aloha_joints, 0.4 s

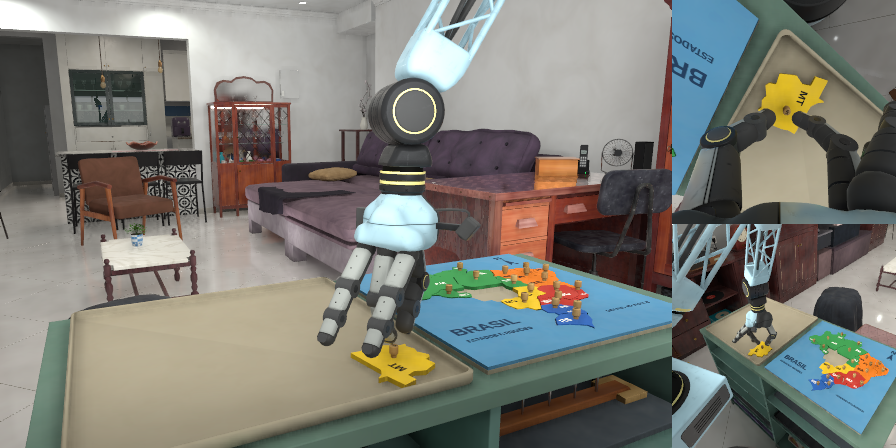R joints 32 45 40 129 -61 28 -48, 547 37 61, -1 5 -100, -25 97 5, 21, tips 0 -23 176, 30 125 157, 0 21 178, -30 125 157. Torso joints 537. Base. Camera 102 550 326, 73 -66 -19, -67 -74 -1
[0.555, 0.784, 0.703, 2.247, -1.059, 0.493, -0.830, 0.14, 0.000, -0.023, 0.176, 0.030, 0.125, 0.157, 0.000, 0.021, 0.178, -0.030, 0.125, 0.157, 0.537, 0.000, 0.000, 0.000]

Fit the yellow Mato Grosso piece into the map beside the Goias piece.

[0.544, 0.786, 0.702, 2.250, -1.061, 0.488, -0.820, 0.14, 0.000, -0.023, 0.176, 0.030, 0.125, 0.156, 0.000, 0.021, 0.178, -0.030, 0.125, 0.157, 0.537, 0.000, 0.000, 0.000]
